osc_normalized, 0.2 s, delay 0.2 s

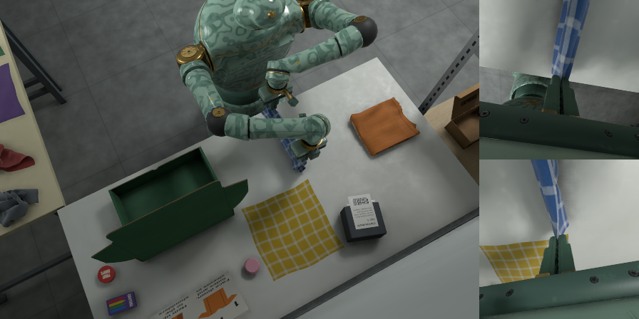R 616 -52 919, 2 -8 -100, 0 100 -8, 2. L 387 -48 920, 0 -7 -100, -1 -100 7, 2. Base. Camera 1005 -433 2210, -35 13 -93, 46 89 -5

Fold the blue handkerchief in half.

[-0.002, 0.097, -0.092, -0.080, 0.005, -0.002, 1.00, -0.002, 0.097, -0.093, -0.083, -0.003, 0.001, 1.00, 0.000, 0.000, 0.000]
